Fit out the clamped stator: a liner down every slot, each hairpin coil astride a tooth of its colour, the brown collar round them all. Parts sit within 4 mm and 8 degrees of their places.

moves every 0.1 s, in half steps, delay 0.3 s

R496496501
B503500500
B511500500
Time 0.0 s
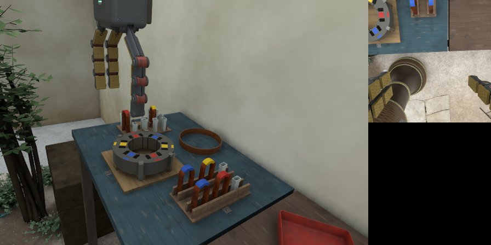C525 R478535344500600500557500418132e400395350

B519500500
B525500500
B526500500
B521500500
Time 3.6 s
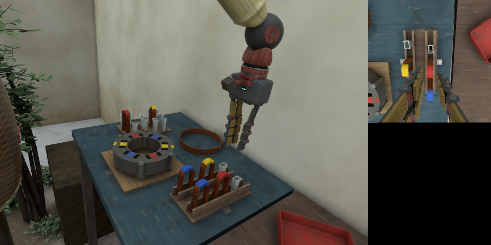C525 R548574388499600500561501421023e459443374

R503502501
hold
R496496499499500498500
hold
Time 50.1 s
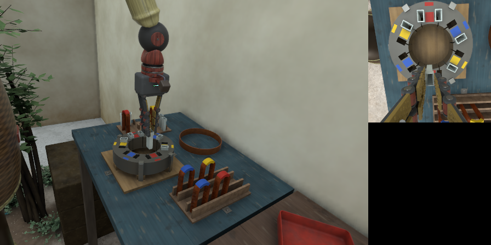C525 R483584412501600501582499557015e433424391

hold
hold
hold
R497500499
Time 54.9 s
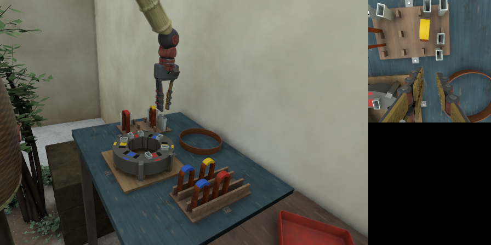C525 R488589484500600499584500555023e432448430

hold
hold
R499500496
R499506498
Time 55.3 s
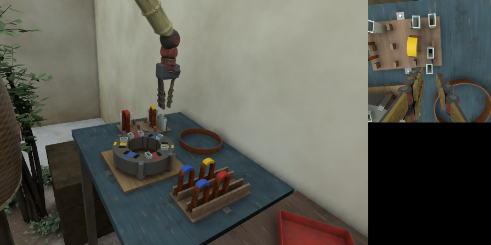C525 R489590492500600499584500554023e432453434

R499522496
R501540496
R498554494503500501500
R499552496
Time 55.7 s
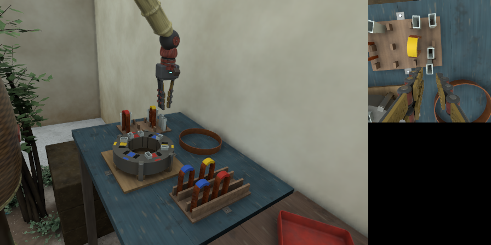C525 R489591492500600499584500554023e432454434

R499542496502500499487
R499524498
R499508498
R499500496500500500500
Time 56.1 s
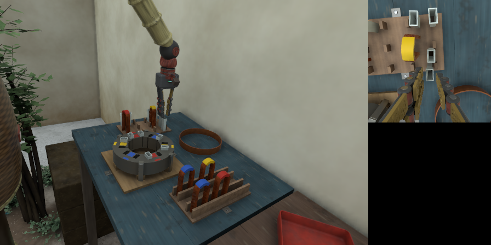C525 R489602492500600500584500554023e434461435

hold
R499498496
hold
R499498496500500500495
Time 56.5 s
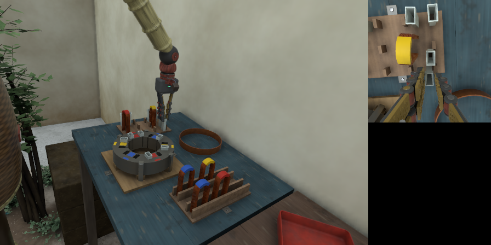C525 R489606492500600500584500554016e434464436

R499498496500500500504
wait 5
R499490496
R499476496
R499450498
R499416496
R500394483
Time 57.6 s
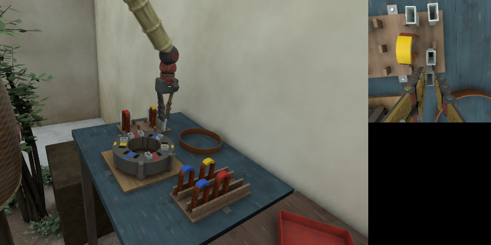C525 R489606492500600500584500554015e434464436

R500394458
R500418430
R504448405
R504476388498498501500
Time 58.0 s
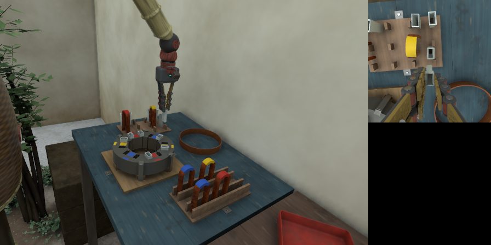C525 R489591491501600501584499554015e432452433

R503490384500498500500
R501496385500498500500
R501498383
R501496383
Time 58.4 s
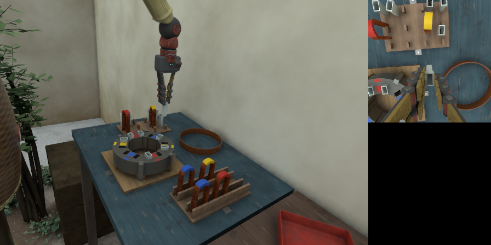C525 R489579473501600501584499555015e431437421

R501496383497498499500
R503496384
R503498384
R501506389500498500500
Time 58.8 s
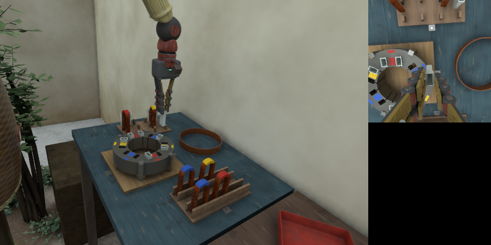C525 R490579448501600502583499555015e432429408

R500522400
R500530423
R501528455
R500516481
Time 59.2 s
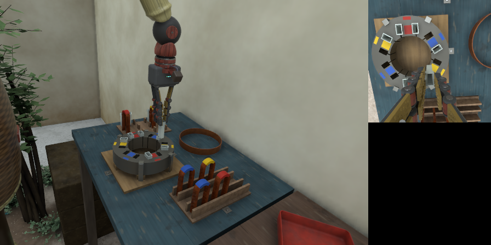C525 R491580424501600502582498557015e434425396

R498506494
hold
hold
hold
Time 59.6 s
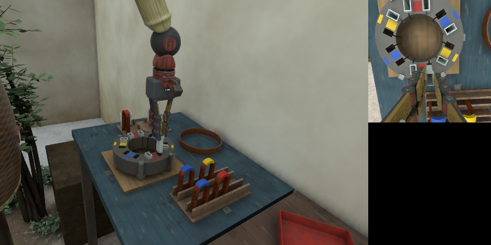C525 R491586413501600501582499557015e437428391

R498500501
R499504503
R498506501
R498506501499500498500
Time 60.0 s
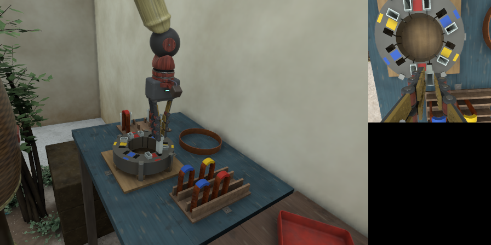C525 R491586413501600501582498557015e437428391

R497506499
R497506499
R497504499
hold
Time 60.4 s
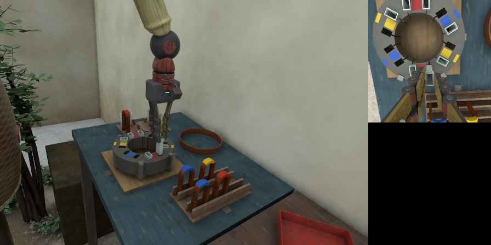C525 R491588413501600501582498557015e438429391

hold
hold
R497502499
R497514499
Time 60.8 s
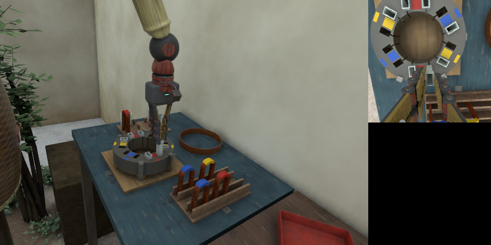C525 R491589413502600501582498557015e438430392

R497530499
R497544499
R500546500500500500510
R497536499500500500508
R497520499
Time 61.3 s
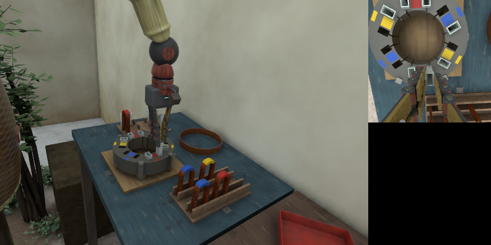C525 R491593413502600501582498557015e440433392

R497506499
hold
hold
hold
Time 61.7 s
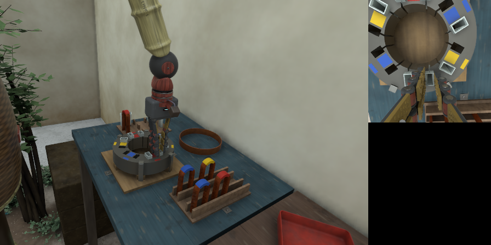C525 R491601413501600500582499557017e443439394

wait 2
R497490499
R497474499
R495456510
R493438528
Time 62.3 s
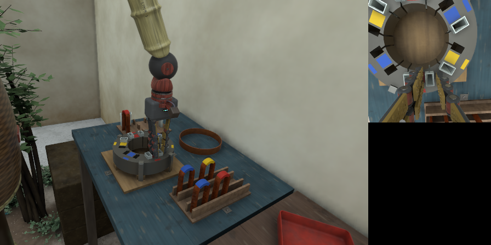C525 R491602413502600501582498557023e443439394

R485440554500502500500
R481460583
R475484602499502503500
R474496611499502503500
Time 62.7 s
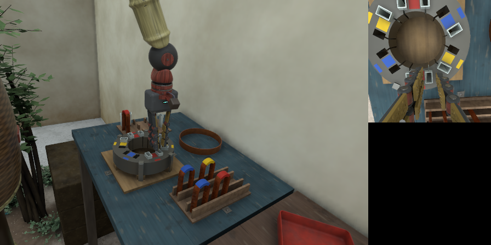C525 R490594416502600501582498557023e440433394

R474496611500504500500
R473496608
R473496608503502501500
R473496608503502501500
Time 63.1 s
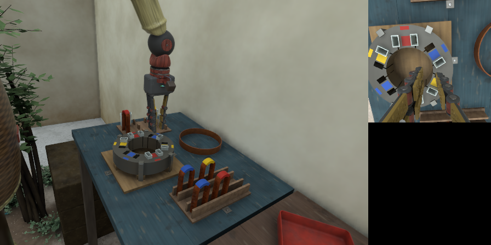C525 R486589436501600500583499555023e434432405

R475496609503504501500
R475496609
R475496609502502499500
R475498607502504499500
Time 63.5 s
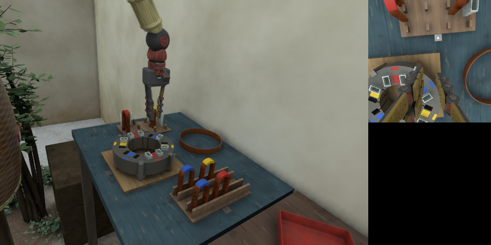C525 R480589460501600499585500553023e430436418

R475496607
R475496607503502501500
R477496602503502501500
R479500590
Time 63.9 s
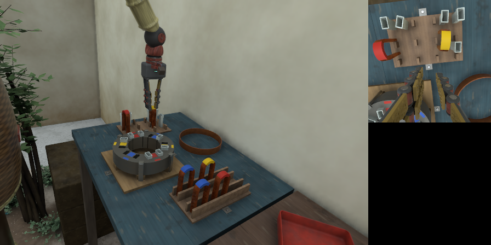C525 R475589484501600499586500551023e425442431

R484504569502502499500
R489504540
R495500515
R499496503
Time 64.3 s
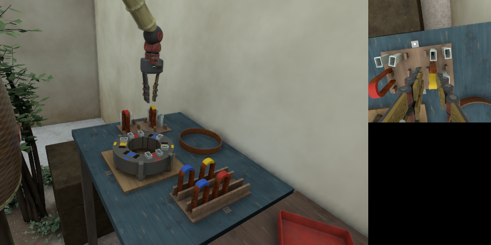C525 R470589506500600499587500550023e421451441

hold
hold
hold
R499500496
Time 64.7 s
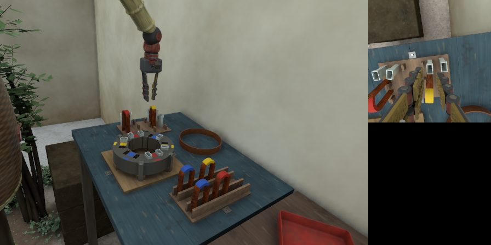C525 R468590512501600500587500549023e420454444

R501508496
R501522496
R501540496500502500500
R501552496
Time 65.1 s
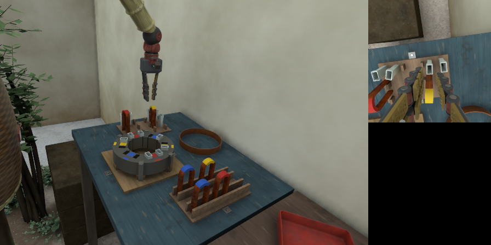C525 R468590513501600500587500549023e420455444

R499554496
R499542496502500499487
R499524496
R499508496
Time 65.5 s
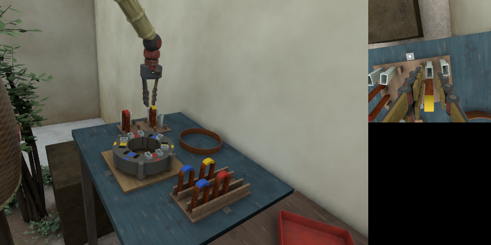C525 R469599512500600500587500549023e421461446

R499500496
hold
hold
hold
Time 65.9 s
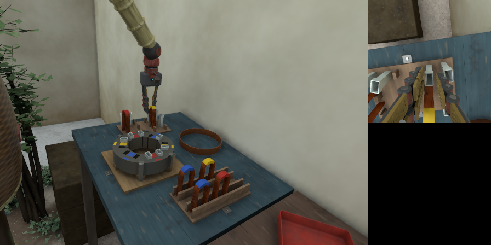C525 R469606512500600500587500549022e422466447

R499498498500500500495
R499498498500500500504
hold
hold
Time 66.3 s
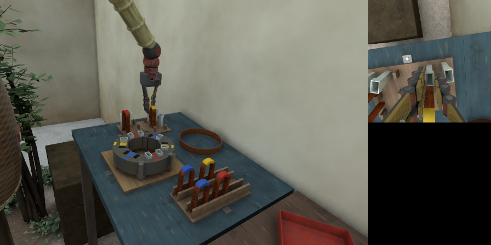C525 R469606512501600500587499549015e422466447

R499492496
R499482496
R499458498
R499424498
R499400496
R500390494
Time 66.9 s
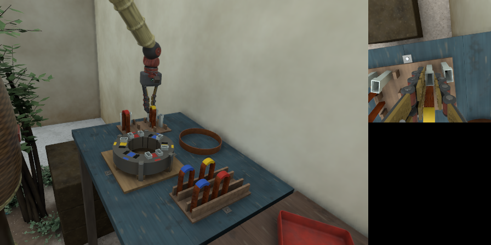C525 R469605512501600500587499549015e422465446

R503398484498496501500
R510414469498488501500
R517440447499478503500
R524466425499470503500
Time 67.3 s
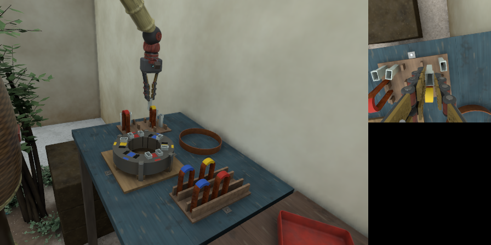C525 R469587512501600501587499549015e420452443

R527484410500466500500
R528494407500464500500
R526494408500464500500
R526496408498462501500
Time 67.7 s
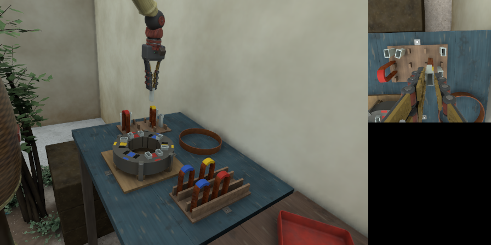C525 R472574502500600500579500561015e420439436

R526496408497462499500
R528496407500464500500
R528496407500464500500
R528496407500462500500
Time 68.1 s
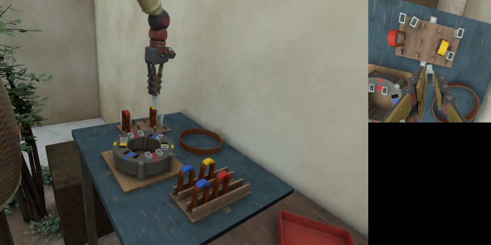C525 R478574483500600501560499580015e424433426

R526496408497462499500
R526498408498464501500
R527506410500464500500
R527520410500464500500
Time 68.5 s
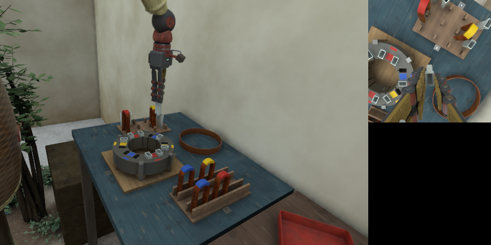C525 R484574463500600501536499593015e427428415

R525536415499466498500
R522550426497470499500
R516548443498476501500
R509532467500486500500
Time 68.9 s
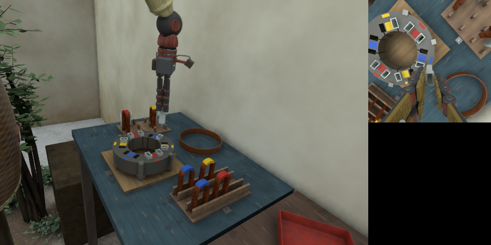C525 R491576444500600501510499600015e432427406

R503512486
R496502495499498498500
hold
hold
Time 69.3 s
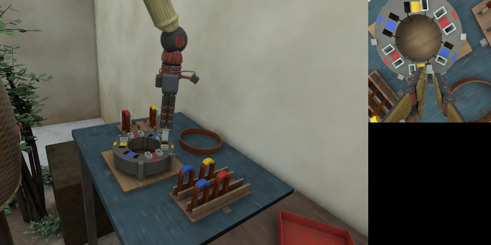C525 R495586432499600500492500600015e438432401

hold
R499498498
R497502499
R497504499501500497500
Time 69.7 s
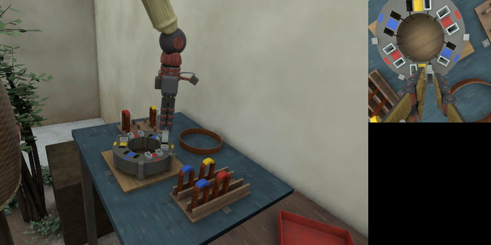C525 R494586432500600500491500600015e438433401

R497504499
R497504499
R497506499
R499506498
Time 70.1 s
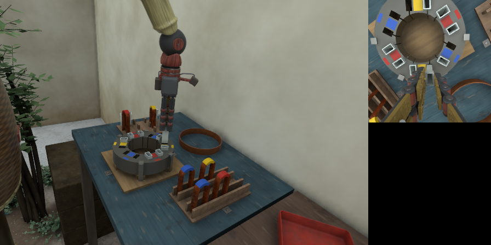C525 R494587432500600500491500600015e438433402

hold
hold
hold
hold
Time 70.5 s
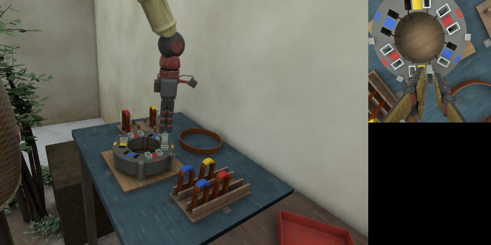C525 R494589432501600500491500600015e439434402

R497502499
R497514499
R500528500
R499544498
R497548499500500500510
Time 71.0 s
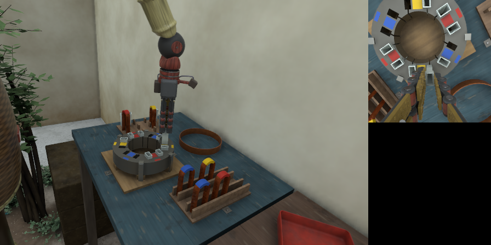C525 R494590432501600500491500600015e439435402

R497536499502502499508
R499518498
R497506497
hold
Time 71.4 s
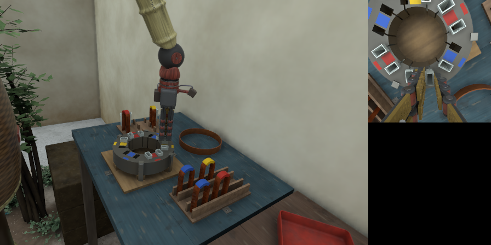C525 R494599432500600500491500600015e442442404

hold
hold
hold
hold
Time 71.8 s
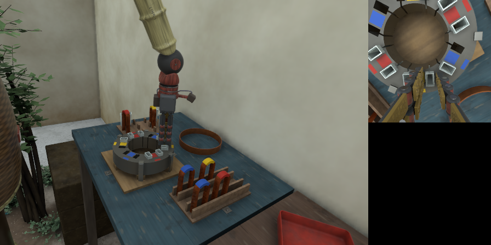C525 R494602432501600501492499600023e443443404

R499490498
R499476498
R496456508500504500500
R492440526500510500500
R487440553500518500500
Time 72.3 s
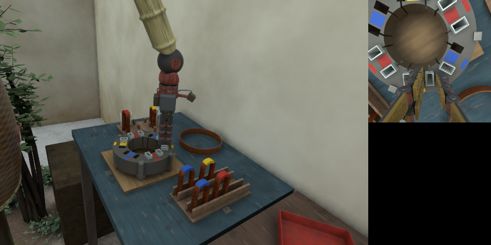C525 R494601432501600501492499600023e443443404

R482460581500528500500
R476482600500534500500
R475494609501538502500
R475496609501538502500
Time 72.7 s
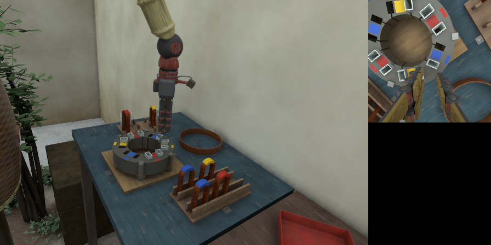C525 R493590440501600501502499600023e438436405

R476496606501538502500
R476496604500538500500
R476496606502540499500
R475498607502540499500
